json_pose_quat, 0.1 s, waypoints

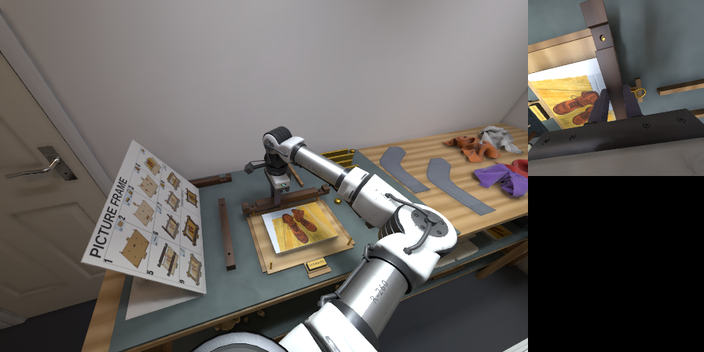R 699 -206 933, 0 -1 -100, 100 0 0, 25. Base. Camera 252 -25 1427, 74 -23 -64, -30 -96 0
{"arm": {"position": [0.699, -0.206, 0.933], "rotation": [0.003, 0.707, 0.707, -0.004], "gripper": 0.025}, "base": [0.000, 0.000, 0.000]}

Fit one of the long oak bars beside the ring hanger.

{"arm": {"position": [0.699, -0.206, 0.930], "rotation": [-0.001, 0.707, 0.707, -0.004], "gripper": 0.000}}
